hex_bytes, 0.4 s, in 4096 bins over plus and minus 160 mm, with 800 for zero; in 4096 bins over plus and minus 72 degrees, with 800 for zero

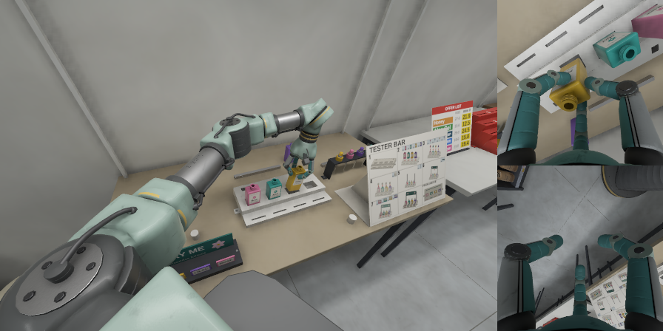R 551 263 -105, 0 100 0, -48 0 88, 58, tips 0 -37 146, 32 19 146, -32 19 147. L 178 455 515, -13 99 -3, -94 -13 -33, 28, tips 0 16 144, 23 -10 145, -23 -10 145. Base. Head 36 39. Camera 1413, 0 63 78, 100 0 0

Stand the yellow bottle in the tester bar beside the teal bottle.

8017FF7FF80080080098080080080080080080080080080080B87084089280F801E9F800800800800800800800800800800800800800800
